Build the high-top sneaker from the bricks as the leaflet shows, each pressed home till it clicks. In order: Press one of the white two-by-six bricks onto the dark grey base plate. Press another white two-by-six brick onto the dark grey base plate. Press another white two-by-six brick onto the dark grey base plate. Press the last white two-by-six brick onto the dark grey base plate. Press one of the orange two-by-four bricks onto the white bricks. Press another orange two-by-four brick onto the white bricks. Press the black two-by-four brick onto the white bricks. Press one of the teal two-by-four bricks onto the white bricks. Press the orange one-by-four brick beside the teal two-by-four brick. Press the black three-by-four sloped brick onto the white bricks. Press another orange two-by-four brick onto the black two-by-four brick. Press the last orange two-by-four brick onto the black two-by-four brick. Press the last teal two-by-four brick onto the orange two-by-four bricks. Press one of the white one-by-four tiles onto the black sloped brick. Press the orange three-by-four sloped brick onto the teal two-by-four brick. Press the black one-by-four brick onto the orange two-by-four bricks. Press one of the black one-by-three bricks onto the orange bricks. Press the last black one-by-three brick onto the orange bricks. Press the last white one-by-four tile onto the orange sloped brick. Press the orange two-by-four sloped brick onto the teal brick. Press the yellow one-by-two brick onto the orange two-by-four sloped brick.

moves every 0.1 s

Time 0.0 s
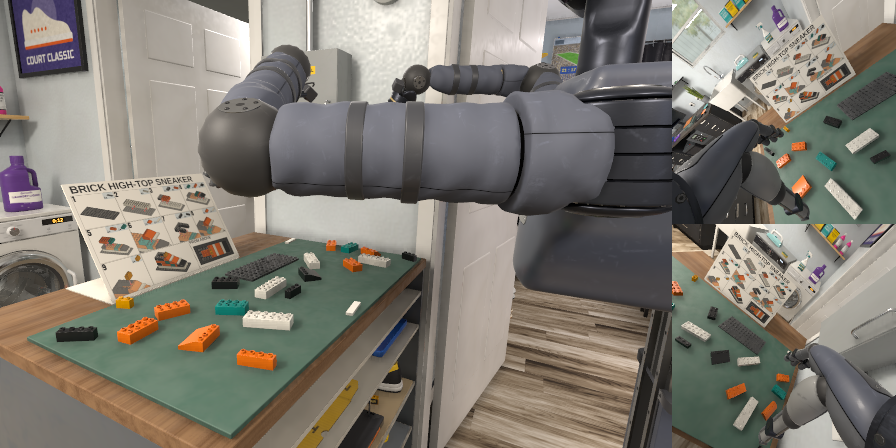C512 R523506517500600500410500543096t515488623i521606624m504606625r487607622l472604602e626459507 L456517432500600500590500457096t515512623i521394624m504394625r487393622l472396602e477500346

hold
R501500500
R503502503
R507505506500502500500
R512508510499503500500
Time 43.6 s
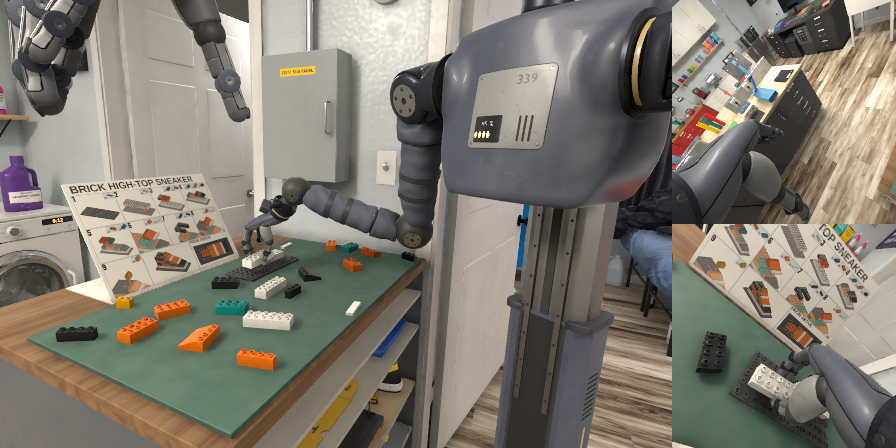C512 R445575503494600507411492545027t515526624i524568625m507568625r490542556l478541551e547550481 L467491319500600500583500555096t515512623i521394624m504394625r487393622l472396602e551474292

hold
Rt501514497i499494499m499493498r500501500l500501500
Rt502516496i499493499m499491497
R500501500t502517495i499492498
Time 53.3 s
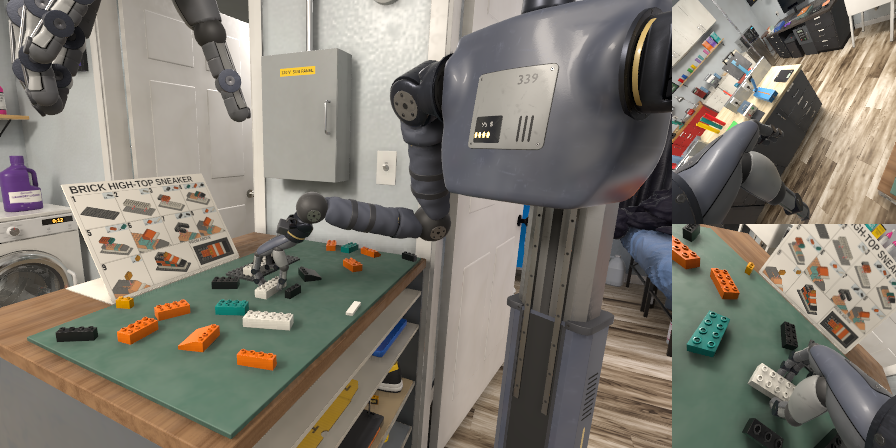C512 R459583472500600500407500537031t515524624i523569625m506570625r490540566l479539560e558546486 L467491318500600500583500555096t515512623i521394624m504394625r487393622l472396602e551474292

Rt501518496i499491498m500493498r500501498l500500498
Rt503531489i498485496m500487495r500500497
R500500500t503531488i498485495m500486494l501500497
R500499501t503527491i498484496m499485495r500500497
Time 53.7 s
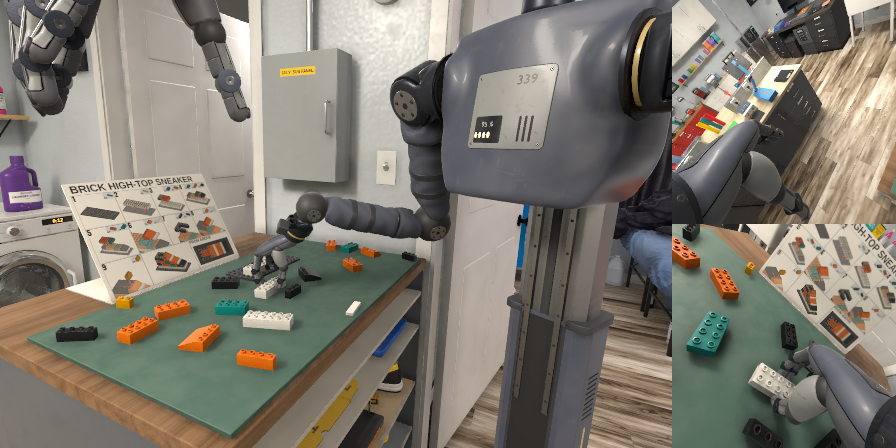C512 R459583472501600500407500537026t515528624i523568625m506569625r490540563l479539558e558546486 L467491319500600500583500555096t515512623i521394624m504394625r487393622l472396602e551474292

R498493503499500499500t502522493i499485496m499487496r500500497l501501497
R494486508499501498500t502519494i499488497m499489497r500500497
R486478518498502495500t501515496i499491498m500492498r500500497l500500498
R479475529497502491500t501511497i499493498m500495498r500500497l500500498
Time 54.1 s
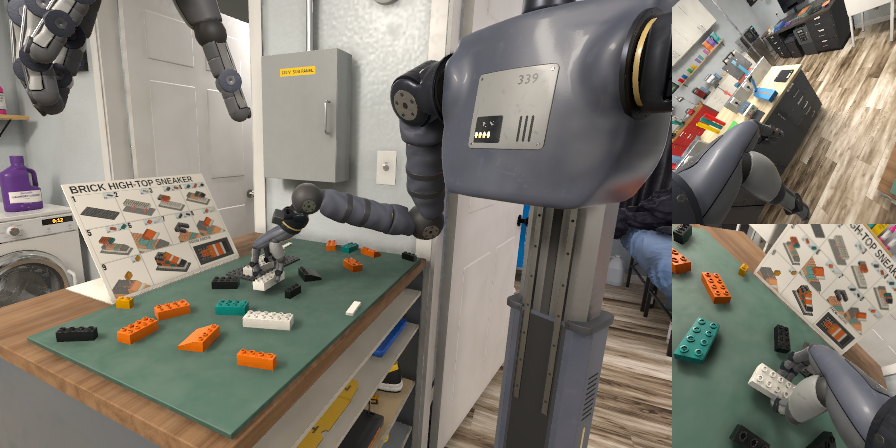C512 R456578476504600498408505538026t515527624i523568625m506568625r490540560l479540555e553546489 L467491318500600500583500555096t515512623i521394624m504394625r487393622l472396602e551474292

R471481540496503488500t501508499i500495499m500496499l500500498
R466489547495504486500t501506499i500496499m500497499r500501498l500501498
R466494548494504485500t501506499
R468498545494503486500m500498499r499502499l500501499
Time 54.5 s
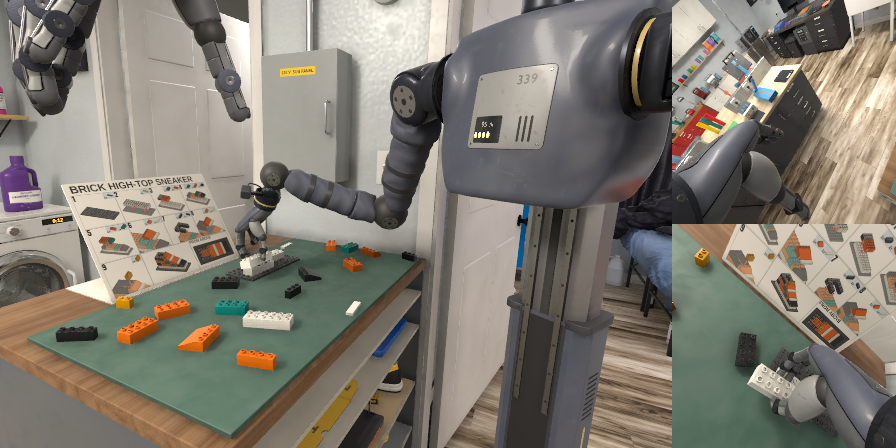C512 R444572495524596490413526542028t515525625i524568625m506568625r491541558l479540552e531540498 L467491319500600500583500555096t515512623i521394624m504394625r487393622l472396602e551474292

R474501538496503489500t500506498i500497499l500501500
R480504531497503492500r499501501
R486506521498502494500t501507498i499496499m500497499
R492507512499501497500t501512498i499494499m500495499r500501500
